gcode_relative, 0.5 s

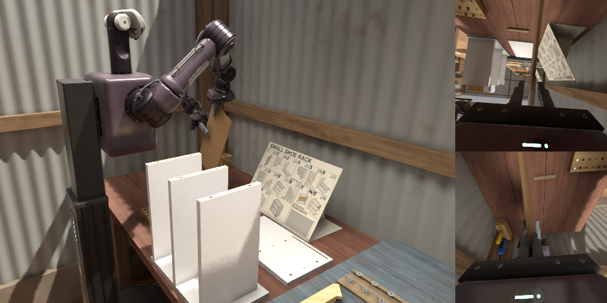R 489 70 396, -1 41 -91, -100 -1 1, 4. L 487 115 302, 0 -91 -43, 100 0 -1, 28. Base. Camera -318 -1222 711, 53 79 -31, 83 -56 1

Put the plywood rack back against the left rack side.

T1 G91 G1 X-0.3 Y0.4 Z0.1 A0.0 B0.0 C0.0 S0.0
T2 G91 G1 X0.2 Y64.1 Z29.8
